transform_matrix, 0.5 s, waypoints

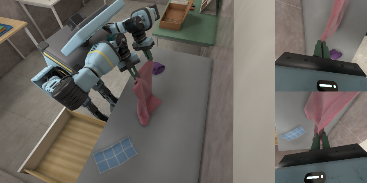R 436 -17 1190, 47 -5 -88, 61 74 28, 9. L 442 144 1189, 47 -2 -88, -88 2 -47, 5. Base. Camera 705 -457 1792, -30 49 -82, 88 47 -4
right matrix: -0.637 0.609 0.472 0.436 0.668 0.742 -0.055 -0.017 -0.384 0.280 -0.880 1.190; gripper: 0.009
left matrix: -0.031 -0.884 0.466 0.442 -1.000 0.024 -0.020 0.144 0.007 -0.466 -0.885 1.189; gripper: 0.005
base: 0.000 0.000 0.000

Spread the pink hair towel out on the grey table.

right matrix: -0.616 0.783 0.089 0.369 0.784 0.620 -0.028 -0.029 -0.077 0.053 -0.996 1.120; gripper: 0.007
left matrix: 0.040 -0.997 0.068 0.362 -0.999 -0.040 0.003 0.132 -0.001 -0.068 -0.998 1.120
